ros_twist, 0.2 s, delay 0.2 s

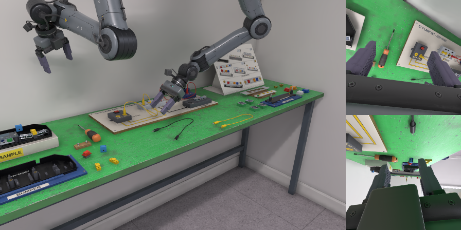R 107 -4 900, -16 74 -65, -90 -38 -21, 53. L 216 366 1098, 36 -19 -91, 45 -82 35, 94. Base. Camera -950 412 1320, 84 -39 -37, -41 -91 2

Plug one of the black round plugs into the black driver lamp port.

right_twist: {linear: {x: -0.012, y: -0.008, z: -0.032}, angular: {x: -0.03, y: 0.19, z: -0.04}}
right_gripper: {position: 0.053}
left_twist: {linear: {x: 0.000, y: 0.000, z: 0.000}, angular: {x: 0.00, y: 0.00, z: 0.00}}
left_gripper: {position: 0.094}
cmd_vel: {linear: {x: 0.000, y: 0.000}, angular: {z: 0.00}}
